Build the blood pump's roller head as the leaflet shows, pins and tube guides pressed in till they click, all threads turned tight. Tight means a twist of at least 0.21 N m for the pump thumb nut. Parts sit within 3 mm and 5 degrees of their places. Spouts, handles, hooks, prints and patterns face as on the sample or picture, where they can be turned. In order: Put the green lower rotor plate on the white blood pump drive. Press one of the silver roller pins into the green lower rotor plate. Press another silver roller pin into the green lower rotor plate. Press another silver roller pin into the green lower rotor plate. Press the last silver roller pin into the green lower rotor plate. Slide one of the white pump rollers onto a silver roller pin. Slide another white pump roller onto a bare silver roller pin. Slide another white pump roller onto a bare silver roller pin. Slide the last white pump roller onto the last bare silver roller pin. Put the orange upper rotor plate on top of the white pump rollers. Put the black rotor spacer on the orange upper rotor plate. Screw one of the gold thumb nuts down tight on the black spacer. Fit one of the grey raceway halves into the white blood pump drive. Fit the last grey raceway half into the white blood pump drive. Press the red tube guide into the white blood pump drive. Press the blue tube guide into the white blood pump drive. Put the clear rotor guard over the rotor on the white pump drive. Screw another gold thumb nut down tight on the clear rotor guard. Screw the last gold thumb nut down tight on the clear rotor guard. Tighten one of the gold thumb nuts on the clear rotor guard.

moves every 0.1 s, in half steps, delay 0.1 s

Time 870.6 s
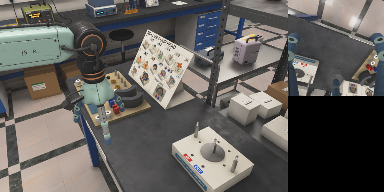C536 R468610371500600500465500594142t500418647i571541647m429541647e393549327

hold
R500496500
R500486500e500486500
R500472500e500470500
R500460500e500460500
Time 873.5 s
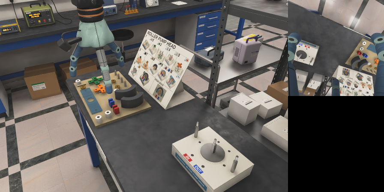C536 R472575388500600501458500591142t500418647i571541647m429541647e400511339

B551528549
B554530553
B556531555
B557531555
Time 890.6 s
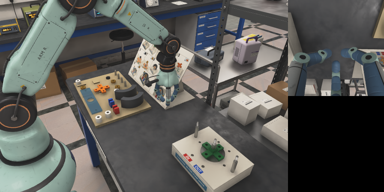C536 R519640441504600500499500600021t500482646i517510646m484509646e454527409

R440516586t500499500i500500501m499500500
R441516587
R441514587500498503500
R440514586
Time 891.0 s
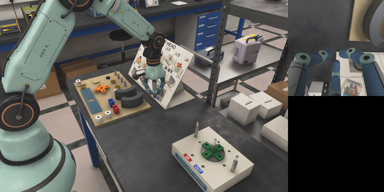C536 R506643460503600499499501600020t500482646i516509647m484508646e450529417

R440516586m499501501
R441516584501500501500
R441516587503500503500
R438516587
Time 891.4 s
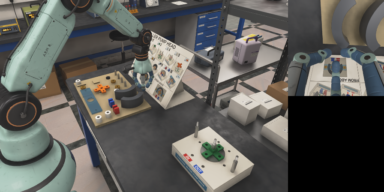C536 R493646479502600500498500600022t500481646i517509647m483509647e446533427

R441514584
R441516584
R441518587501500501500
R442520586
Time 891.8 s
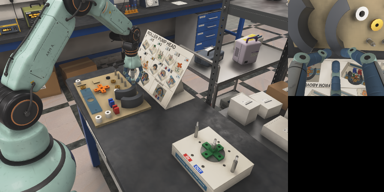C536 R479650498501600500498500600022t500481646i517509647m483509647e441539437

R445522580500498503500
R454524564
R469526545
R483518525
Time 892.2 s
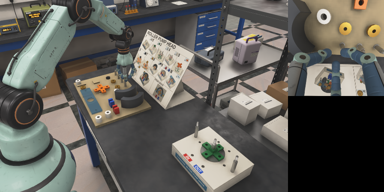C536 R469655513500600499497501600022t500481646i517509647m483509647e438547446

R495508509
R499500501
hold
R500500500
R500514500
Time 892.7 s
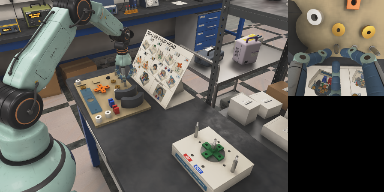C536 R469656514500600500497500600022t500481646i517509647m483509647e438548447

R500532500t500502501i497499500m502499500
R501540501t500504501i495497500m505497500
R501538501t500505500
R499524501t500506500i495497500m505497500
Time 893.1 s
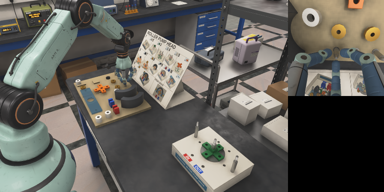C536 R469663514500600500497500600016t500484647i514508647m486508647e439552450

Rt500506500i495497500m505497500
R500500500t500505500i495497500m505497500
Rt500503498i496498498m504498498
Rt500509495i488493492m512493492
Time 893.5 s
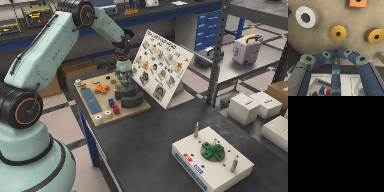C536 R469665514500600500497500600009t500488648i511506648m489506648e439552450

R500502500t500516490i480488485m520489485
R500500500t500518489i477487483m523487483
R501482499i478487484m522488484
R503456497
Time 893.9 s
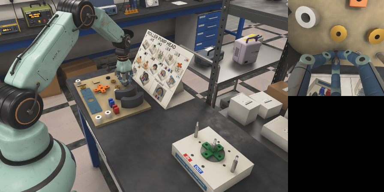C536 R469665514500600500497500600006t500489646i509506646m490505646e439552449

R513438480
R529430456
R546438436500498500500
R554456422500496500500
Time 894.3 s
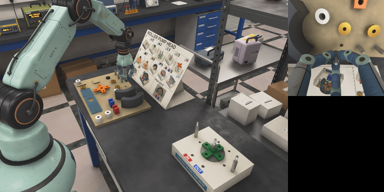C536 R473651508500600500497500600006t500489646i509506646m490505646e439541441

R560470414500496500500
R562478410500496500500
R560484411499494501500
R565484410497494500500
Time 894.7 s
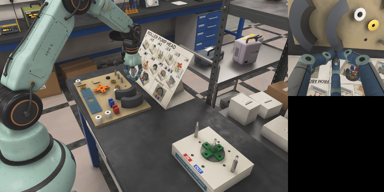C536 R486645488500600501494499600006t500489646i509506646m490505646e444533429

R565484410499496499500
R563484408499496499500
R560484411499496499500
R562484410500494500500
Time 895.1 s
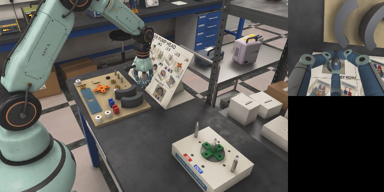C536 R500641468500600501490499600006t500489646i509506646m490505646e448529419

R562486410499494501500
R562484410497496500500
R565482410499496499500i479486484m523489484
R562484413499496499500
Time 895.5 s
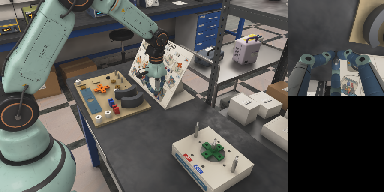C536 R514638449500600500486499599006t500489646i509506646m490505646e453527410

R563484408499496499500
R562486410500494500500
R563484408500494500500
R563484408499496499500
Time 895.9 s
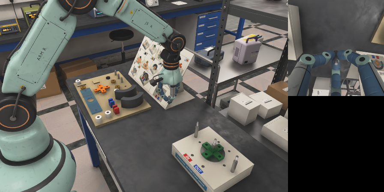C536 R527634429500600501482499598006t500490646i509506646m490505646e458528402

R562484413499496499500
R563484411499496499500
R562484410499494499500
R563486408
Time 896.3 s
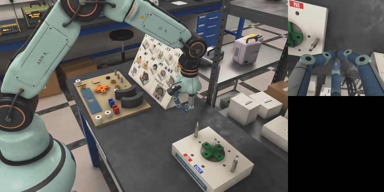C536 R541631409500600501479499598006t500490646i509506646m490505646e465531394

R563484408500496500500
R563486408500494500500
R560496414499494499500
R558512417499496499500
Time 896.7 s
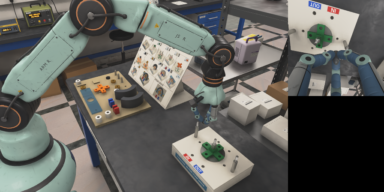C536 R555627389500600501475499597006t500490646i509506646m490505646e474539385

R546544433499496499500
R529578456
R516584480499498499500
R507574493
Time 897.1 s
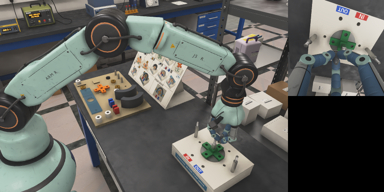C536 R564639376500600500472500596006t500490646i509506646m490505646e482550380

R501544499
R499516501500500500500
R499502501
R500500500
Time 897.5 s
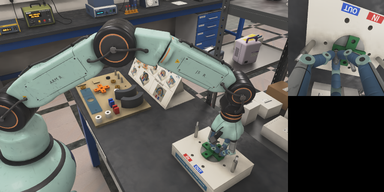C536 R564647376500600500472500596006t500490646i509506646m490505646e484553380

hold
hold
R499502499t500519488i476483480m526487480
R499506499503500500500t500522486i473482476m529485476
R499512499i472481475m530485476
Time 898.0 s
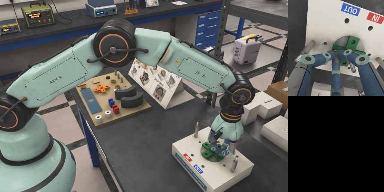C536 R564648375500600501472499596005t500490646i509505646m491505646e484553379

R500514500t500523485
R500516500
R499522501
R499528501
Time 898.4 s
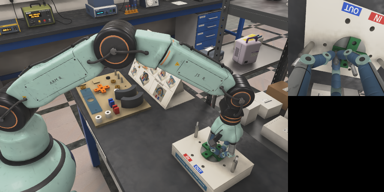C536 R564650375501600501472499596005t500490646i509505646m491506646e484553379

R500532500
R500530500i471483476m528483476
hold
hold
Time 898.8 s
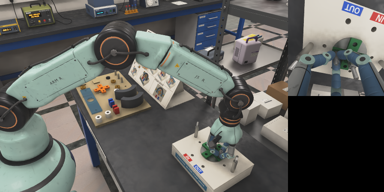C536 R564651375501600501472499596005t500490645i509505646m491505645e485554379

R500518500t500512494i484491490m516491490
R500512500t500499500i500499500m501500500
R500508500t500498500i502501500m499501500
R500506500t500496500i503501500m497502500
R500504500
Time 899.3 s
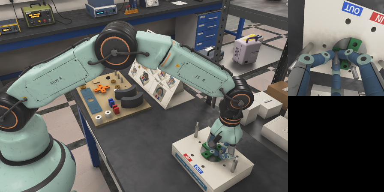C536 R564651375500600501472499596010t500487646i512507646m489507646e485554379

R499496501i502501500
R499472501t500499500
R496448504t500498500i502501500m498501500
R485428522t500498501m498501501
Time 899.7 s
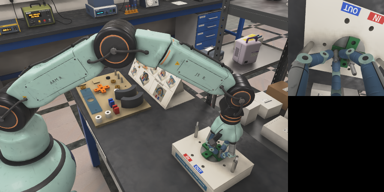C536 R564646376500600501472499596014t500485646i513508646m487508646e483551379

R472424542500502500500t500498501
R456438565500504500500
R444464581499506501500t500498500i502501500m498501500
R440488589499506501500t500498500i502501501
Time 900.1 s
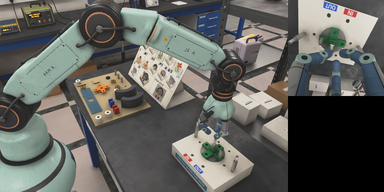C536 R555633389500600501475499597018t500483646i515508646m485509647e474539386

R440504591500506500500t500498500
R438512590501508501500
R437514592501508501500
R438514590500506500500
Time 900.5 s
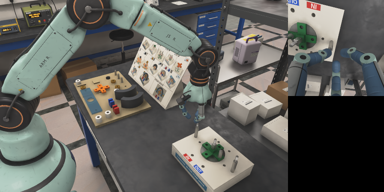C536 R541635409501600501480499598022t500481646i516509647m484510646e465532395

R440512589500506500500
R440512591501506501500
R437514594501506501500
R437514592501506501500
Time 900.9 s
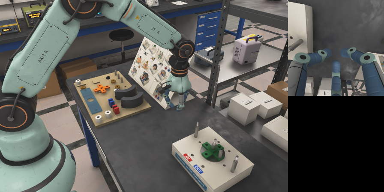C536 R528638429501600501485500599022t500481646i516509647m484510646e458529404

R438514590501506501500
R438514590500508503500
R438514590500508500500
R437514592500506500500
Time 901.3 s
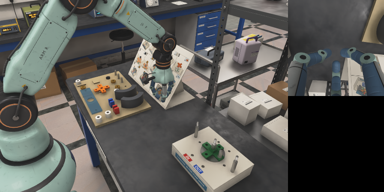C536 R514641449501600500490500600022t500481646i516509647m484510646e453528412

R438514593501506501500
R441514590501506501500
R438514590501506501500
R437514592500506500500
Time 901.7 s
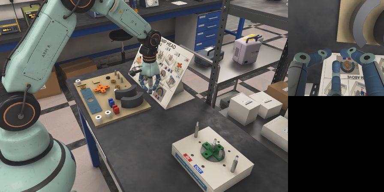C536 R500644470500600500495500600022t500481646i516509647m484510646e449531422

R438514590500506500500
R440514591501508501500
R441514590501508501500
R438514590503506500500
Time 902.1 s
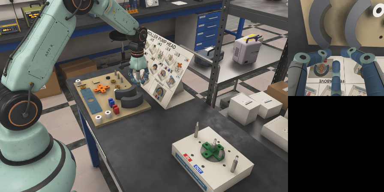C536 R487647489500600500501500600022t500481646i516509647m484510646e444536432

R437514592501506499500
R438514590500506500500
R437518592501506501500
R441520587501506501500
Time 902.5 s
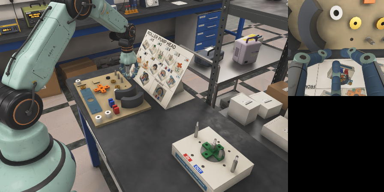C536 R473650510500600500505500600022t500481646i516509647m484510646e439544443

R445522583501506501500
R456524565
R471526544
R485516522
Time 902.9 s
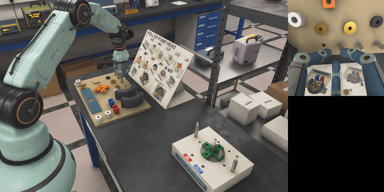C536 R463655524500600500508500600022t500481646i516509647m484510646e435554453

hold
hold
hold
R500520500
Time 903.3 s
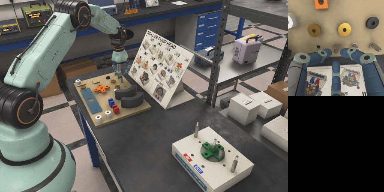C536 R463656525500600500508500600022t500481646i516509647m484510646e435554453

R500538500t500505500i495497500m504497500
R500540500
R500534500t500505500i495497499
R500522500t500505500i494497499m504497500
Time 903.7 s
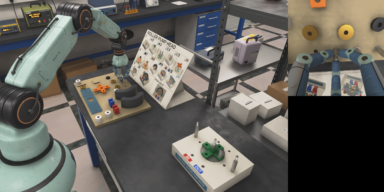C536 R463664525500600500508500600013t500486646i512507647m487507647e436558455

Rt500505500i495497500m504498500
Rt500501500i499500500m504498500
Rt500504498i495497497m505497497
Rt500511494i486492490m514492491
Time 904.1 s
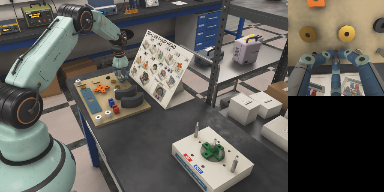C536 R463665525500600500508500600009t500488647i510506647m489506647e436559455

Rt500513493i483490489m516491489
R500496500
R503474497
R508452491500502500500i484492490m514491491
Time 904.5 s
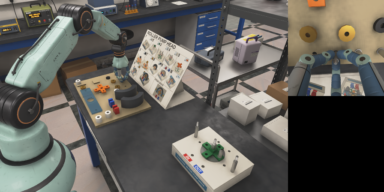C536 R463663525500600500508500600006t500489646i510505646m490506646e436557454

R524440468500504500500
R542440443500510500500
R554450427500520500500t500513493i483491489m515491490
R562460418499530499500t500512493i484492490m514491491
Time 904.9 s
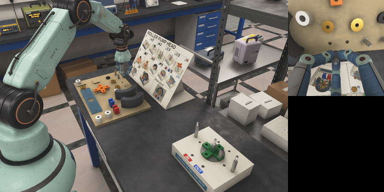C536 R471650514500600501516499599006t500489646i510505646m490506646e438545445

R563470417497534500500t500514492i482491488m516490489
R565474415499536501500t500515491i480490486m518489487
R565480415500536500500t500513492i482491488m516490489
R566484414499536499500t500511494i484492490m513491491
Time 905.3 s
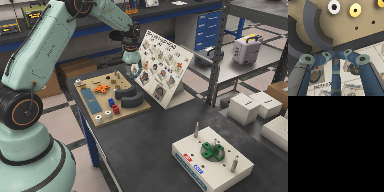C536 R485645495500600501542499591006t500489646i509505646m490506646e443537434

R565484413499536499500
R566486414500534500500
R567486413499534501500t500512493m515490490
R566486411497536500500t500512494m514491491
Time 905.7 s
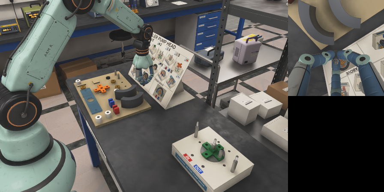C536 R500642476500600501564500577006t500489646i509505646m490506646e448532424

R565486413499536499500
R565486415500534500500m515490490
R566486414500534500500m514491491
R566486414499536499500
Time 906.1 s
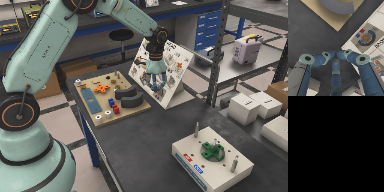C536 R514638457500600501583500556006t500489646i509505646m490506646e453530415

R563486414499536499500
R563486414499534499500t500513493m515490490
R566486414499534499500t500512494m514491491
R565488415499534501500
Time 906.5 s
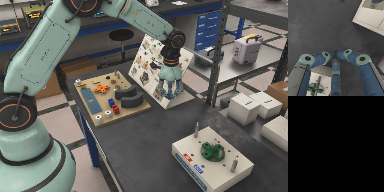C536 R528635438500600501595499532006t500489646i509505646m490506646e459531407

R565488415499536501500
R567486413499536499500
R566486414499534499500t500513493m515490490
R563486414500534500500
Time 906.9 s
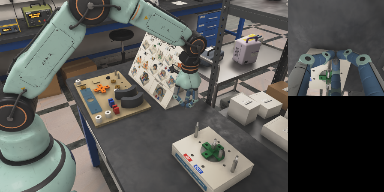C536 R543632419500600500600500506006t500489646i509505646m490506646e466534399

R566488411500536500500t500512494m514491492
R566492414499536499500
R566504414499536499500m514491491
R563518417499534499500t500513493i484491490m515490490
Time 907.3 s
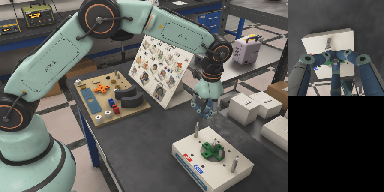C536 R557631400500600501598501479006t500489646i509505646m490506646e475542391

R554544427499530499500
R542564443499524499500t500514492i482490488m517489488
R526570466499514499500t500516491i480489486m519488487
R511558488t500517490i479488485m520487486
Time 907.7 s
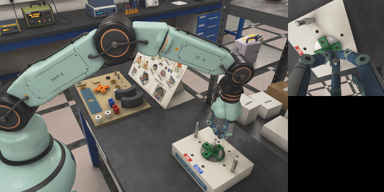C536 R567643387499600500592500462006t500489646i509505646m490506646e484554385

R503534497t500514492i481490488m517489489
Rt500512494i485492491m513491491
hold
hold
